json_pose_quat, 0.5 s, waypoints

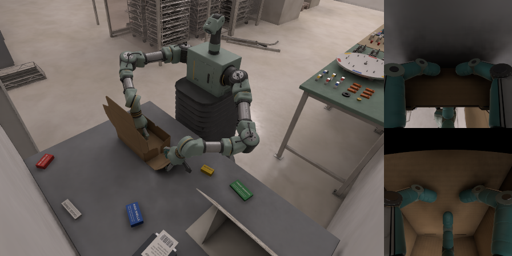R 527 -34 5, 1 20 -98, -88 47 9, 39, tips 0 -28 133, 24 14 132, -24 14 133. L 530 214 27, 2 -53 -85, 85 45 -26, 29, tips 0 22 133, 20 -11 132, -20 -11 133. Base. Camera 1033 838 976, -54 -51 -67, -72 69 5
{"right": {"position": [0.527, -0.034, 0.005], "rotation": [0.053, -0.507, 0.856, 0.085], "gripper": 0.039, "thumb": [0.000, -0.028, 0.133], "index": [0.024, 0.014, 0.132], "middle": [-0.024, 0.014, 0.133]}, "left": {"position": [0.530, 0.214, 0.027], "rotation": [0.142, 0.470, 0.839, -0.234], "gripper": 0.029, "thumb": [0.000, 0.022, 0.133], "index": [0.020, -0.011, 0.132], "middle": [-0.020, -0.011, 0.133]}, "base": [0.000, 0.000, 0.000]}

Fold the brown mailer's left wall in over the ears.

{"right": {"position": [0.526, -0.035, -0.007], "rotation": [0.052, -0.510, 0.854, 0.090], "gripper": 0.051, "thumb": [0.000, -0.033, 0.135], "index": [0.036, 0.017, 0.139]}, "left": {"position": [0.528, 0.184, 0.067], "rotation": [0.130, 0.472, 0.845, -0.213], "thumb": [0.000, 0.023, 0.133], "index": [0.019, -0.011, 0.132], "middle": [-0.020, -0.012, 0.132]}}
